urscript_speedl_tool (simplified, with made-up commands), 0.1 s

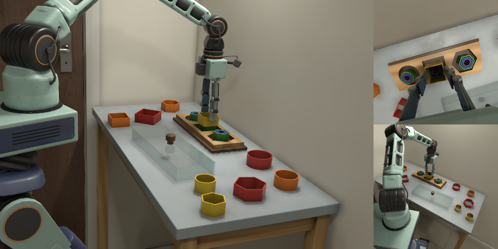R 99 444 1479, 0 100 0, 38 0 -93, 52. Base. Camera 522, 2 31 95, 100 -6 0

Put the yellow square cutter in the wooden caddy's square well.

speedl(in_tool([0.007, 0.002, 0.072, 0.00, 0.00, 0.00]), a=5)
rq_move(165)
set_base([0.000, 0.000, 0.00])
